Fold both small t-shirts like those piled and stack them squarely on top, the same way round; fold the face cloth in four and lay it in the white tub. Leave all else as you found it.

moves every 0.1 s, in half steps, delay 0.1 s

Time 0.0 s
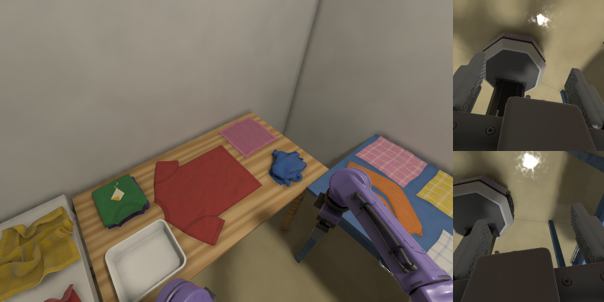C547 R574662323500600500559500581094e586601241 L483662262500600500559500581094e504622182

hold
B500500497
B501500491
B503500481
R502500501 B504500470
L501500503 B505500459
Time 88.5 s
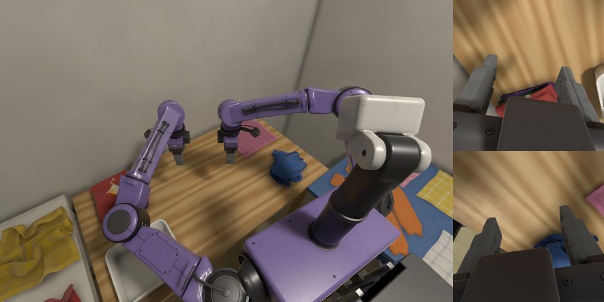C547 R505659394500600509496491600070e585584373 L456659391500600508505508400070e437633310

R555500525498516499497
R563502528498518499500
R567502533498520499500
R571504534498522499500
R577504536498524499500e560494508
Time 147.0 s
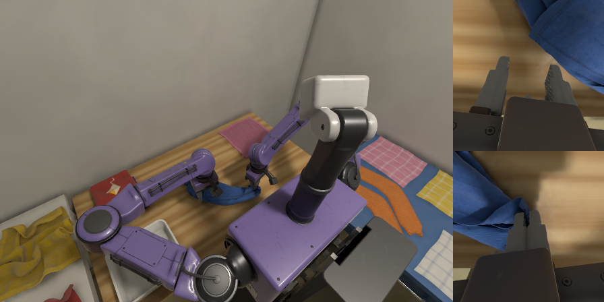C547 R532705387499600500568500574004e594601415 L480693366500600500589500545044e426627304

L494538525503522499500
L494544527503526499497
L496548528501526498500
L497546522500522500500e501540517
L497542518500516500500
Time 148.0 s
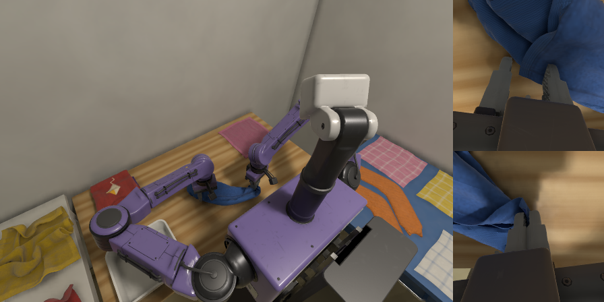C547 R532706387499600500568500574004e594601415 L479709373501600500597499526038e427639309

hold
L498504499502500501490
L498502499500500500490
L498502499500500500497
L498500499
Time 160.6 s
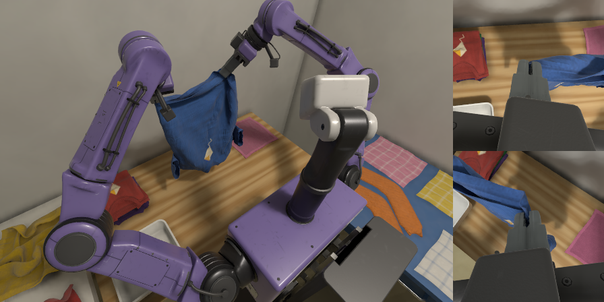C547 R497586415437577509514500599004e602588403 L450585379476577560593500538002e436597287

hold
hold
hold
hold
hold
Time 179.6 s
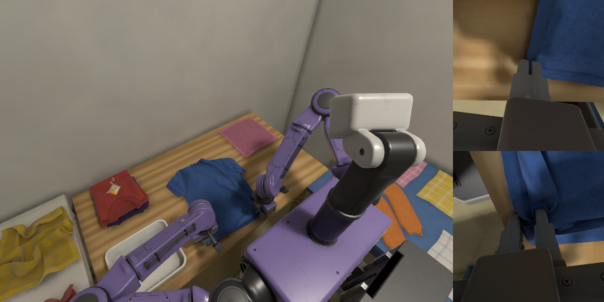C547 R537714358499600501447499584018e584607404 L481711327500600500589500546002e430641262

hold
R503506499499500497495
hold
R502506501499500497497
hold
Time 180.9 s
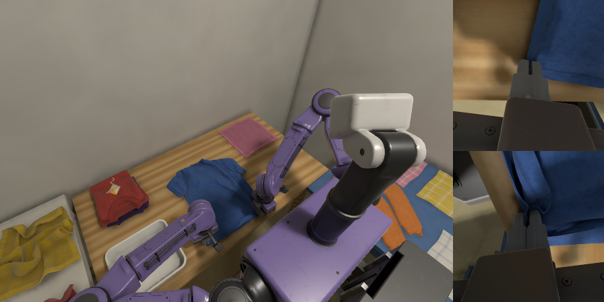C547 R537714358499600500447499585005e585607404 L481711327500600500589500546002e430641262

R499492502501484498500 L499490504
R499482502501476498500 L497484503
R497474503498472499500 L497480503
R496468505500468500500 L497478503
R496468505500464500500 L498474506e500496500
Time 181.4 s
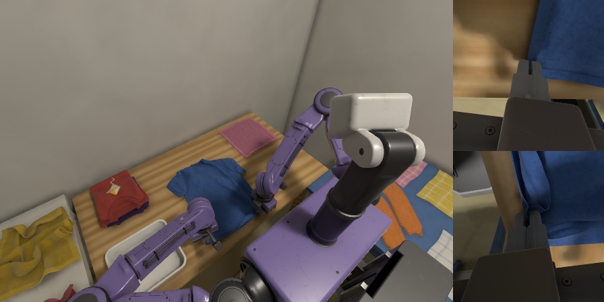C547 R537711359500600500434500575005e587606404 L481708328500600500589500546002e430639262

R496468507500460500500 L496472507
R495468509500456500500 L496472507
R495466511500454500500e529506509 L494470506
R494466513500452500500 L496468507
R493466517500452500500 L496468505
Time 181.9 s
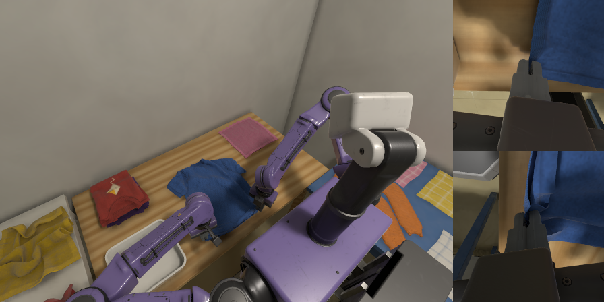C547 R536705360500600500416500555005e591606404 L480703329500600500589500546002e430638262

R492466519500452500500 L496466507
R492464520500452500500 L496468507
R492462520500450500500 L494466506
R491462522500452500500e527512506 L496468505
R490464524500452500500 L496468507
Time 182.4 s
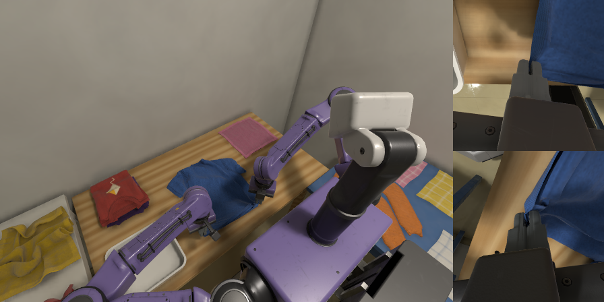C547 R534697364500600500403500523004e597607406 L479696331500600500589500546002e431635262

R492466525500454500500 L496470507
R492468525500456500500 L496470507
R493470523500460500500 L496472505
R492472520501462498500 L494474505
R492474519501466498500 L495478503
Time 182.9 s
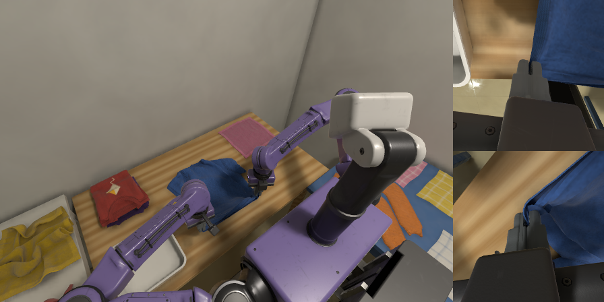C547 R532690370500600500401500489004e603609407 L478689332500600500589500546002e431631262

R492476519500470500500 L497480503
R495480517500474500500 L497484503
R498484514500480500500 L499486504
R497490510500486500500
hold
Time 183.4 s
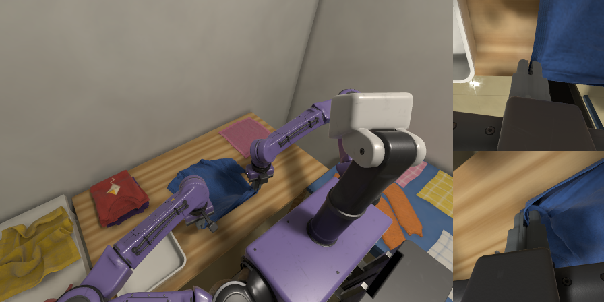C547 R531686373500600500404500471004e605610407 L477686333500600500589500546003e431630262

R499498502
hold
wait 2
R504510495498498499500e498512506 L502508494496500499500
R507520490494496498500 L505518489494500498500e497512501
R511532485490496497500 L511532485491500495500e496520505
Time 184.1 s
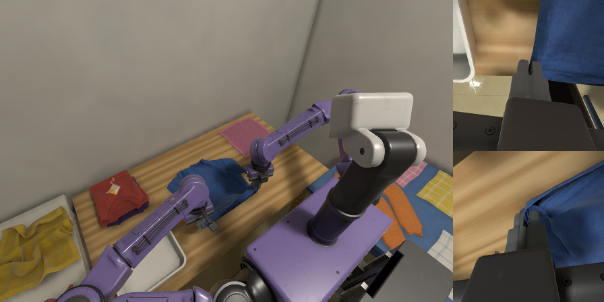C547 R531686373500600500405500470004e605610407 L477686333500600500589500546003e431629263

R512538483487496496500 L514538483489500495500
R514542481487496494500 L514544481487500494500
R515546479487494494500 L515546479487500494500
R515546479487494494500 L515548479485500493500
R513546479485494495500 L515546479487500494500
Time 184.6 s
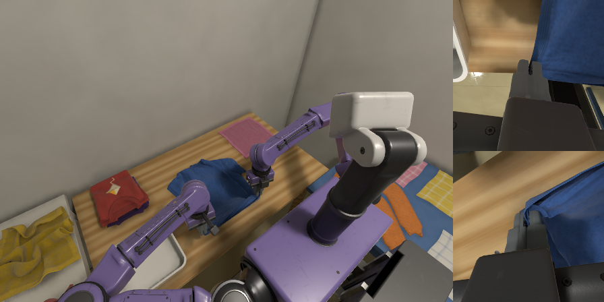C547 R534694369504600491406501466004e604616410 L480694329504600491589500546003e431634265

R512546481485496495500 L514546481487500494500
R514546481487496496500e497536510 L514546481487500494500
R515548479487496496500e495538509 L514546481487500494500
R515548479489496496500e495538509 L514548481489500495500
R512546481490496497500e491534508 L514546481491500495500
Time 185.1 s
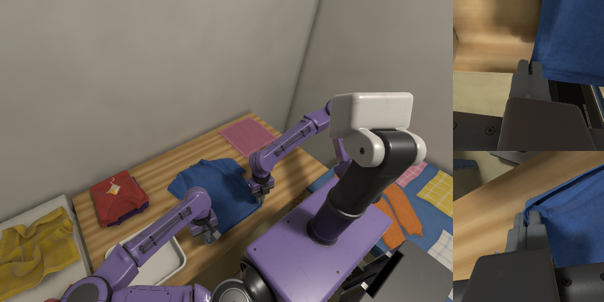C547 R536704365507598481407500463004e603624412 L483704325509598482589501546003e430638267

R512544483493498496500e491530508 L514544483493500496500
R510536486495498496500 L510536486495500496500
R507528490 L507528490497500497500
R504516495 L504516495
R503510497500500500515 L501508496500500500518
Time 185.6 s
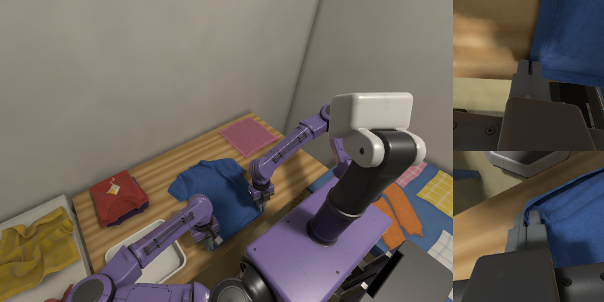C547 R538712362510597477407501462004e601628413 L485712322511597477589500546003e430641268

R504504501501502503500 L500504500
R504502501501504503508 L501502498502500501510
R506500506504504501500 L499500497504500501500
R510498509506506502500 L497496497505500504500
R517494514508508502500 L493492496505500504500
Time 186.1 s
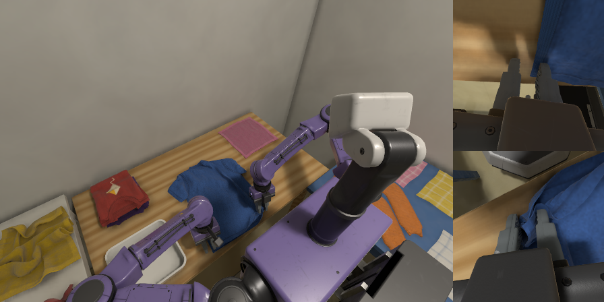C547 R539713362509597478407500464021e602628413 L485713321511597478589500546021e430641267

R521492515508508502503 L492486493505500504503
R521488515508510502500 L492482493507500504500
R517484514508510502500 L492478493507500504500
R509476511508512502500 L492472500507500504500
R500466513508512502503 L494462506508500502503e504490489
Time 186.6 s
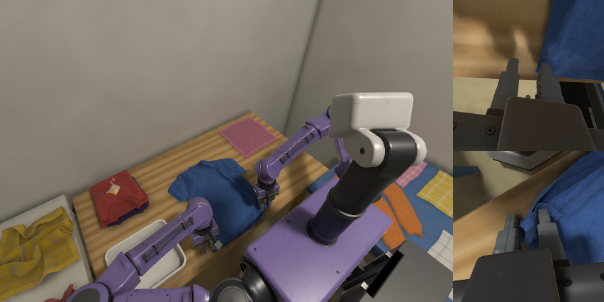C547 R543711365505598483405500470024e609626412 L484710320508598483589500546024e430639263

R490452518510512503500 L492450519507500504500e500488494
R484438524510514503500 L487440527507500504500e500478500
R478428531508514500500 L485434535507500504500e501474511
R474426536508514500504 L481432542507500504504
R471432539506514500500 L480440546507500504500
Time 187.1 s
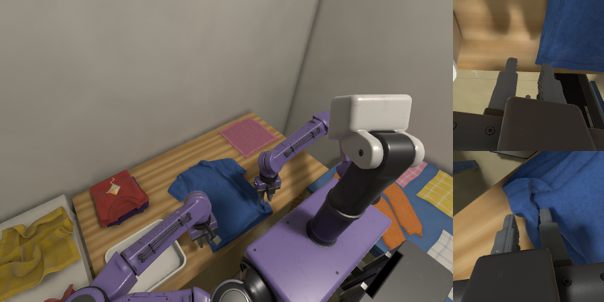C547 R541701369502599488402500478027e612620410 L482700324506599488589500546027e431636262

R469444541506516502500 L478448550508500502500
R467456544506518502500e496482492 L477460554508502502500
R467466546506522502503e491488495 L475468559508502502503
R463474551506526500500 L471474568507502504500
R459476559504532499500 L465476579507502504500
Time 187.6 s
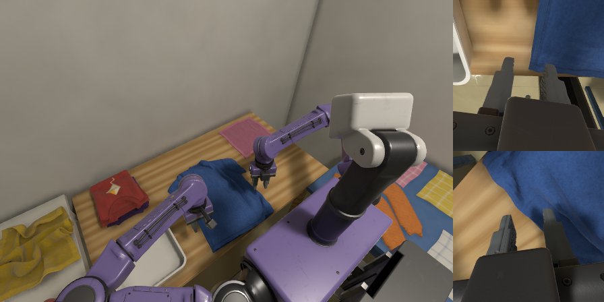C547 R534689378500600492400500492034e611614408 L477689336504600493589500545034e431631269

R455478566504538499500 L460478588509502505500e505490552
R451478571504542499503 L458480596509504505503e505500558
R448480574506544500500 L456480602509504505500
R447480576506546500500 L454482607509506505500
R447484576504548499500e461490496 L452484609509506505500
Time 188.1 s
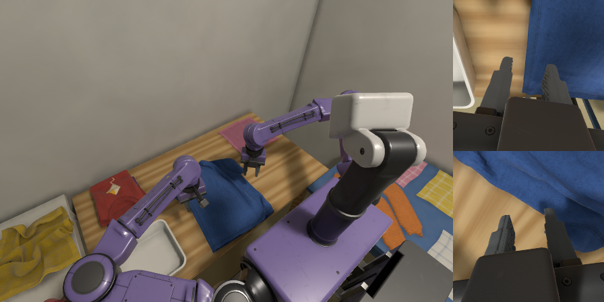C547 R524684392500600496402501520037e605610407 L469684355500600499590500543037e432629281

R448484574504548499504e459494496 L452486609509506505504
R450486573504546499500 L453486605510504503500
R452488569504544499500 L457488600510504503500e519510560
R455490564504542499500 L459490592510504503500e521512561
R459492559503538499503 L463492585507504504503e522514557
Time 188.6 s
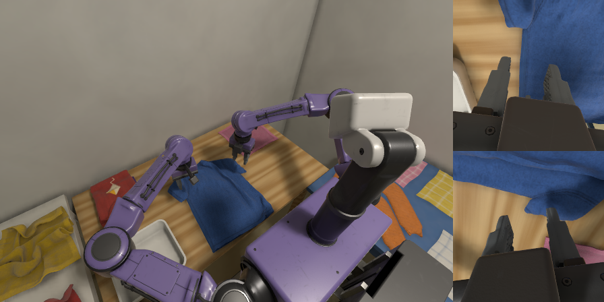C547 R514681408500600498414501551041e595608406 L459681376498600504592500540041e437630295

R466494550503534499500 L467496574507504504500
R472496542502526501500 L473496561
R482498526502518501500 L482498538
hold
hold
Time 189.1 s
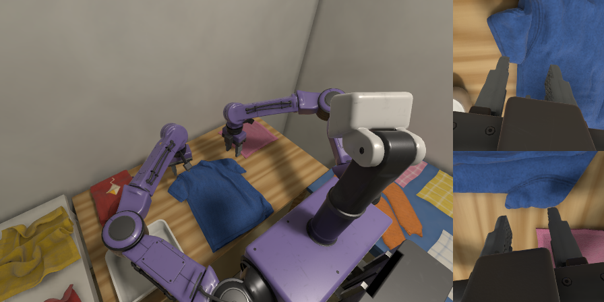C547 R508681416500600500426500567044e589608406 L454680389497600507592500538044e440631303

L500500500
hold
hold
B505500500
B517500500
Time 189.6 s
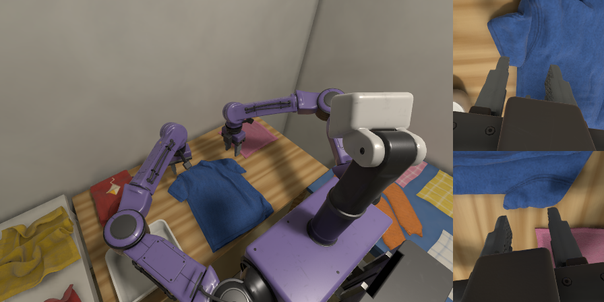C547 R508680417500600500427500568044e589608406 L453680390497600508592500538044e440631303

R499500502 B531500500
B539500500
B535500500
B521500500
hold
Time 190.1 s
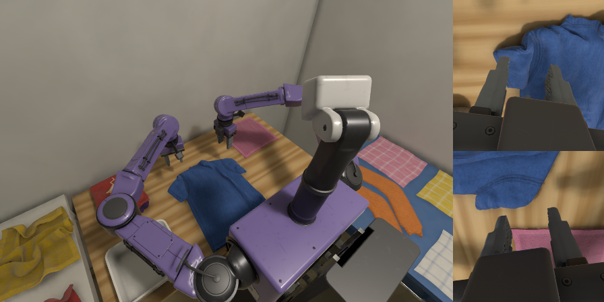C547 R498681430501600499427501568044e581608416 L444681403497600507592500538044e432631314

hold
hold
hold
hold
hold
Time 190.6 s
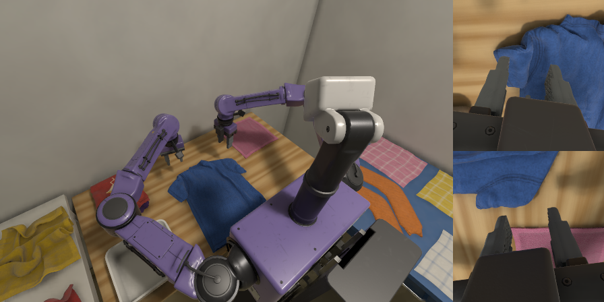C547 R499681429500600500427500568044e580608418 L444681402497600508592500538044e431631315

hold
hold
hold
L499502502
hold
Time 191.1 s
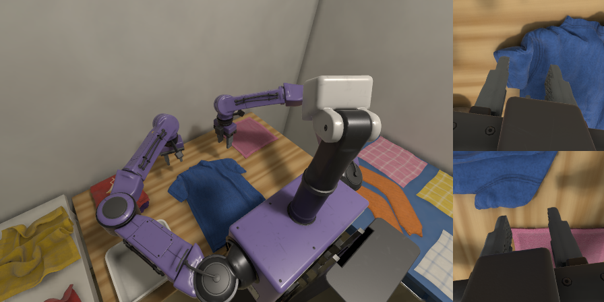C547 R499681429500600500427500568044e580608418 L444680402497600508592500538044e431631315

hold
R501502498500504500500 L503502499500508500500
R498508499500506500500 L504508501500514500500
R497514501500510500500 L503514503498524499500
R496518501500512500500 L503518505498528499500
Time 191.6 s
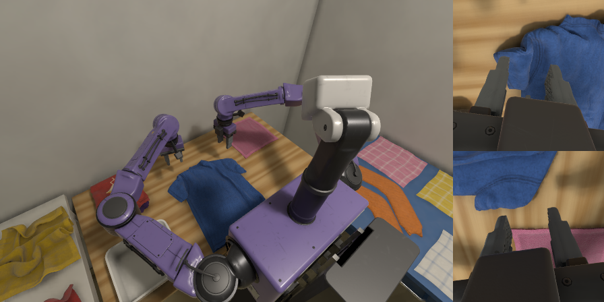C547 R498682429500600500429500570044e579608418 L445681402497600508595500532044e431632315

R497518501500514500500 L505518504498534499500
R497520501500516500497 L507520504498536499497
R497522501500516500500 L507520504498540499500e502522507
R496524501500518500500 L505524506496542499500e505528512
R496524501500518500500 L505526506496544499500e505532512
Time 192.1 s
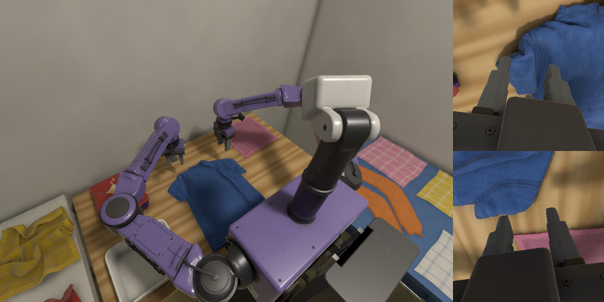C547 R498686429500600500437500577041e578609418 L446686403500600506600500506041e432636317

R495526503500520500500 L505526506496546501500
R495526503500520500500 L507528504497548501500
R496528501500520500500 L507528504497548501500
R496528499500520500500 L507530504497548501500
R496530499502522501500 L507530504497548501500
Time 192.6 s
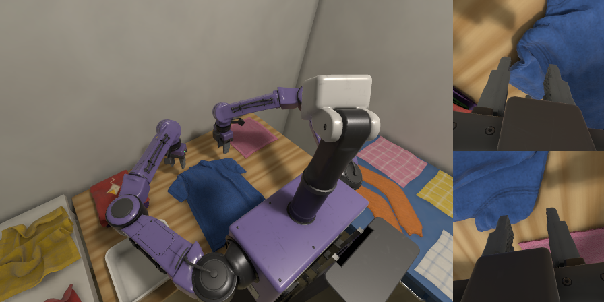C547 R497691430500600500447500585041e576610418 L447691404501600504597500476041e433640319

R497532501502520501500 L507530504497548501500e509528513
R496532501500520500500e493512502 L507530504497546501500
R497532501500518500500 L505532504497544501500
R496532501500518500497 L505532504497542501497
R497530501500516500497 L505532506497540501497
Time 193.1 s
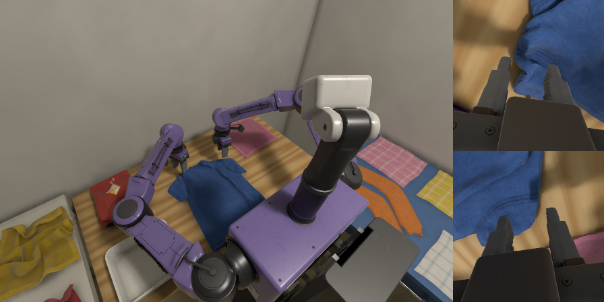C547 R496698430500600500461500592038e573612418 L448698405501600501582500443038e434646321

R498530499500516500500 L505532504497536501500
R498530499500514500500 L505532504499532502500
R498530499500512500500 L503530503499528502500
R499530502500510500500 L503530503499524502500
R500530500500508500500 L502530501500518500500
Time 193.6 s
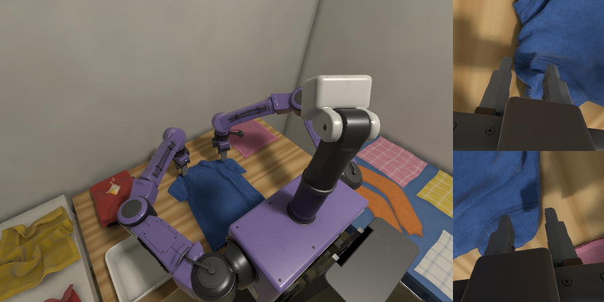C547 R496704430500600500470500595038e571614418 L449704406500600500568500427038e436649323

R500532500 L502530501500510500500e505522504
R500534500 L502534501
R500536500 L502536501
R500536500 L502536501
R500532500e498520506 L502534501
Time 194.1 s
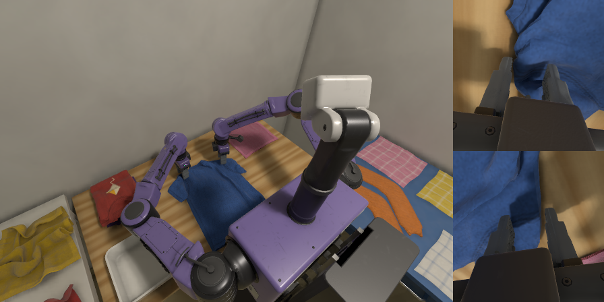C547 R495712430501600500472500596038e568617418 L449712406500600500563500422038e437654323

R500526500 L502526501
R501518498 L502518501
L503510499500500500497
R501504496 L503504497
R502504494500500500494 L504504495500500500492
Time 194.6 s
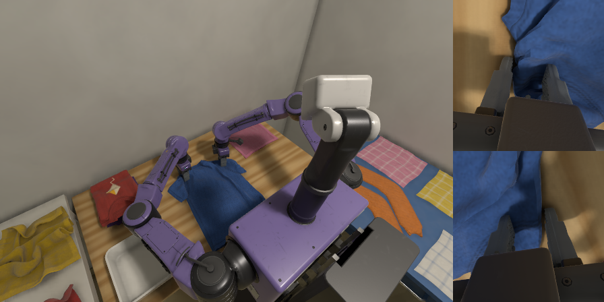C547 R495715430500600500472500596038e568619419 L450715406500600500563500422035e437655323

R502502494 L503504497500500500496
R502502494500500500494 L501502496500500500497
L504504495
R501502496500500500494 L502504494500500500497
R502502494 L504504495
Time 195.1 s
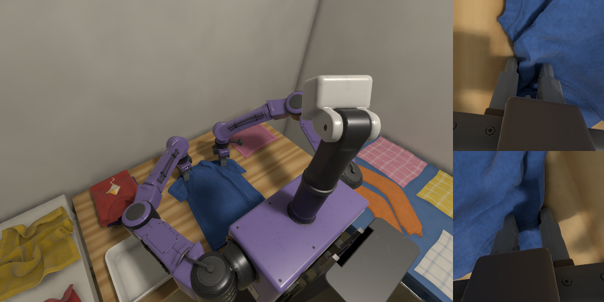C547 R496715428500600500472500596022e568619419 L451715405500600500563500422023e437655322

R502504494500500500497 L504504495500500500496
R502502494
R502502494500500500495 L504504495500500500496
hold
R501504496500500500496 L504504495500500500496
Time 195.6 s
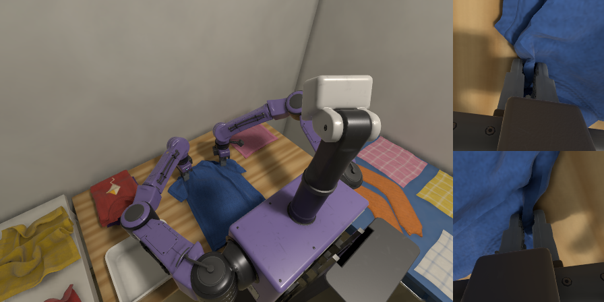C547 R496715427500600500472500596014e568619419 L451715404500600500563500422015e436655322

R502502494 L504504495
R502504494500500500497 L504504495499500502497
R502502494 L502504494
R502504494500500500497 L502504494500500500497e499508497
L502504494
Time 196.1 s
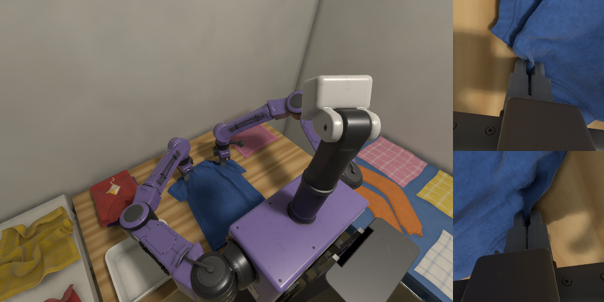C547 R496715426500600500472500596003e569618419 L452715403500600500563501422004e436655321

R502504494500500500504 L504504495498500499503
hold
hold
R502502501500500500497 L500504500500500500500
hold
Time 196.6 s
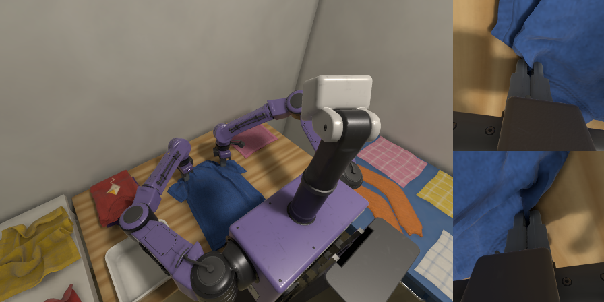C547 R497715426500600500472500596003e569618419 L452715403500600500563500422005e436655321

R500504500
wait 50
R502492501500498500500 L499492497
R501482503 L499482497
R501470504500496500500 L497470497
R501462504500494500500 L495462494500500500495
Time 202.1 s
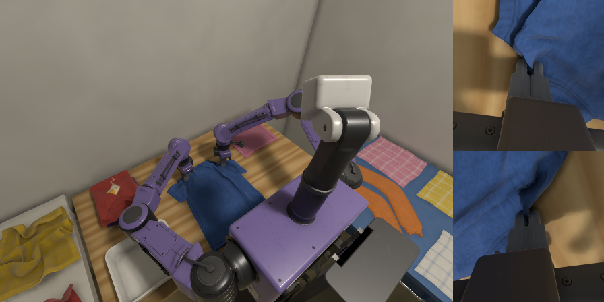C547 R497714426500600500472500596003e570616418 L452713403500600500563500422005e435654320

R501460504500494500500 L494462492
R498466506500494500500 L492466493e492486491
R496474507498494499500 L488474492e493494489
R493480508500492500500 L484480491500502500500
R493484510500492500500 L481484486
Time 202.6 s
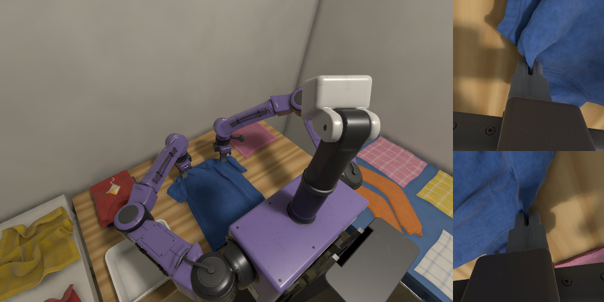C547 R496706427500600500468500595003e571614418 L450706401500600500563500422004e433651319

R490486512500492500500 L478486483
R488488513500492500500 L474488482
R487490515500492500500 L472490483
R486492517500490500500 L470492482
R486492519500490500500e491516503 L472492483
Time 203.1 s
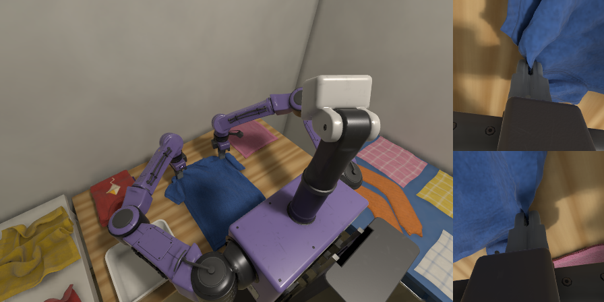C547 R494704430500600500462500593003e570615418 L445704398500600500562500422004e431650315

R485494516500490500500 L477494487500502500500
R485496516500490500500 L481496492
R486500517502490501500 L486498498
R486502519502490501500 L487502502
R484504518500492500500 L486504506
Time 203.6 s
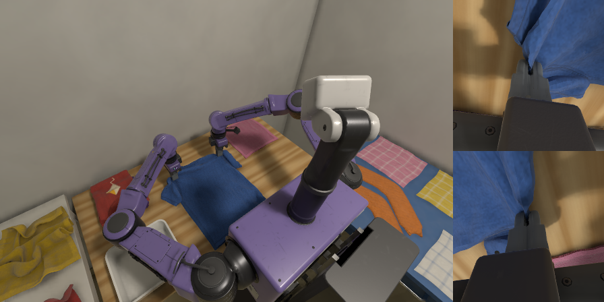C547 R491703433500600500456500590003e568617418 L441703396500600500562500421004e430649313

R484506518500492500500 L486506510
R484508518500490500500 L483508514e508508515
R485510516500490500500 L483510516500502500500e510514516
R485510516500492500500 L482510517
R485510516500492500500 L484510518
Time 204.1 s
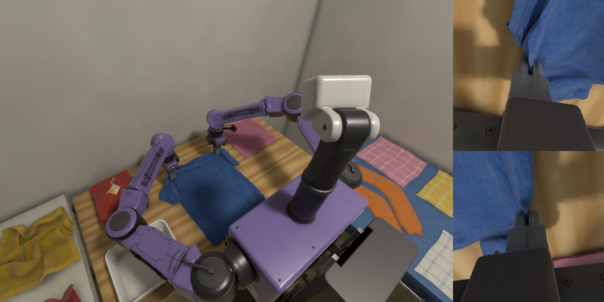C547 R488704437500600500450500586003e564621418 L438704398501600500561500421004e431651315

R487512515502492501500 L485512516
R489512515502492501500 L487514515499500502500
R491514514502494501500 L488516513
R492518512500494500500 L492518512
R493520510500494500500 L491520510
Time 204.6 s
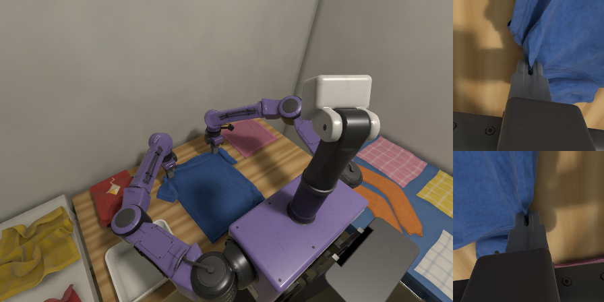C547 R485707440500600500446500584003e561624418 L435707402500600500561500421004e433652318

R493524508500494500500 L493522508
R494522506 L494522506
R496518507 L496518507
R497512503500498500500 L497512503
hold
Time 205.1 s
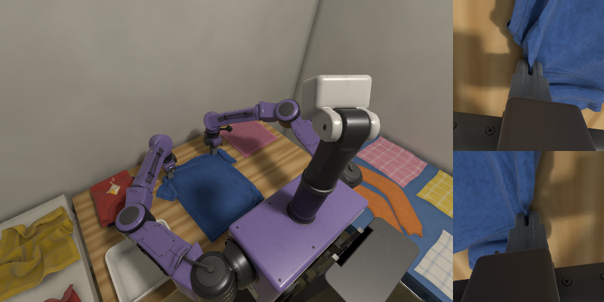C547 R484711442500600500443500582003e559628417 L434711404500600500561500421004e435653320

R500502500
L500500500500502500500
hold
hold
hold
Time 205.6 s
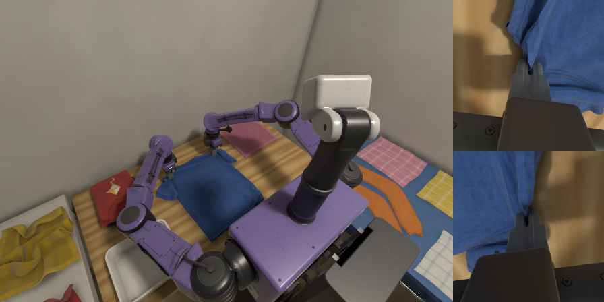C547 R484712442500600500443500582003e559628417 L434712404500600500560500420004e435654320

R500500500502500501514 L498500499502500501514
R499500502504500501517 L498500499504500501517
R499502502505500504500 L497502501505500504500
R497502501507500504500 L499502502507500504500
R497502503507500504500 L499502504506500506500
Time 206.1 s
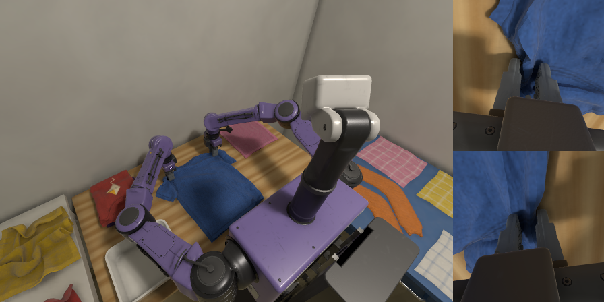C547 R484712442498600502443497582020e560627417 L433712404498600502560503420021e434654319

R496502507509500505500 L496502505508500507500
R492502512507500504500 L491502510506500506500
R488504517507500504500 L485504516507500504500e504510501
R485502522506500506500e496512501 L481504521507500504500
R484504524506500506500e496514501 L478504523507500504500
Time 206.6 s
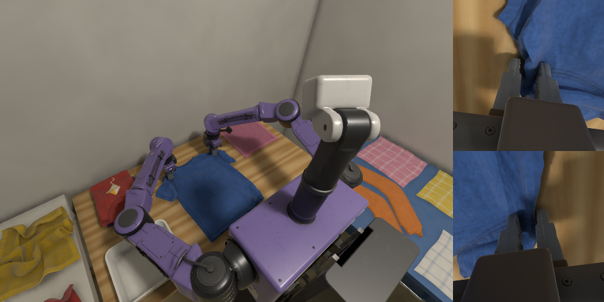C547 R482713445495600508443491582020e559627417 L431713406495600507560509421021e434655318

R484502526507500504500e496516499 L480502523506500506500
R484502524505500504500e489514496 L479500521
R488500519 L483500516503500503500
R491500514503500503500 L484498510
R497494510 L491494503504498501500
